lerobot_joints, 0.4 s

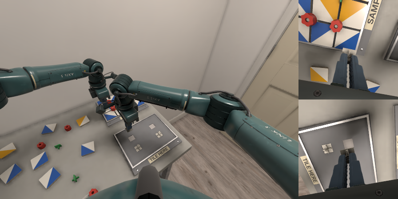R joints 71 -2 -81 75 -111 93 -50, 442 88 119, 0 1 -100, 82 57 1, 6. L joints 88 31 -104 67 -85 75 -21, 572 221 112, -1 0 -100, -83 -56 1, 6. Torso joints 486. Base. Head 0 42. Camera 113 -1 570, 74 0 -67, 0 -100 0
{"right_j1.pos": 71.2, "right_j2.pos": -2.1, "right_j3.pos": -81.2, "right_j4.pos": 74.7, "right_j5.pos": -110.7, "right_j6.pos": 93.1, "right_j7.pos": -50.0, "right_grip.pos": 6, "left_j1.pos": 87.9, "left_j2.pos": 31.4, "left_j3.pos": -104.4, "left_j4.pos": 67.1, "left_j5.pos": -85.3, "left_j6.pos": 75.2, "left_j7.pos": -20.5, "left_grip.pos": 6, "t1.pos": 486.3, "forward.pos": 0.0, "left.pos": 0.0, "turn_left.pos": 0.0, "pan.pos": -0.1, "tilt.pos": 42.4}

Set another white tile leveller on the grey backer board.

{"right_j1.pos": 69.1, "right_j2.pos": -1.8, "right_j3.pos": -82.8, "right_j4.pos": 73.2, "right_j5.pos": -112.2, "right_j6.pos": 90.4, "right_j7.pos": -50.2, "right_grip.pos": 0, "left_j1.pos": 87.9, "left_j2.pos": 31.3, "left_j3.pos": -104.4, "left_j4.pos": 67.0, "left_j5.pos": -85.2, "left_j6.pos": 75.3, "left_j7.pos": -20.6, "left_grip.pos": 0, "t1.pos": 486.2, "forward.pos": 0.4, "left.pos": -0.2, "turn_left.pos": 0.0, "pan.pos": -0.2, "tilt.pos": 42.4}
